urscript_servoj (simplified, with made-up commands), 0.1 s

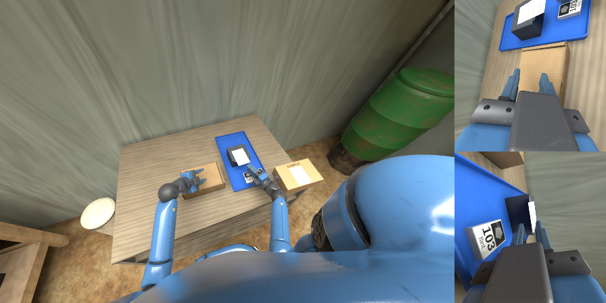R joints 31 -14 92 -89 48 -10, 507 -281 884, 95 29 -12, 12 4 99, 24. L joints -16 -4 113 -151 63 92, 507 -10 942, 53 -60 -60, -76 -2 -64, 43. Torso joints 712. Base. Head -17 52. Camera 102 -22 1631, 59 -18 -79, -29 -96 0
right: servoj([0.5441, -0.2428, 1.6034, -1.5491, 0.8325, -0.1700])
right: rq_move(190)
left: servoj([-0.2873, -0.0733, 1.9677, -2.6431, 1.1067, 1.5988])
left: rq_move(140)
set_torso([0.712])
set_base([0.000, 0.000, 0.0000])
set_head([-0.2984, 0.9067])

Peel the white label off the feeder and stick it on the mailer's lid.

right: servoj([0.4888, -0.2076, 1.5715, -1.5396, 0.7782, -0.1675])
set_base([0.000, 0.000, -0.0002])
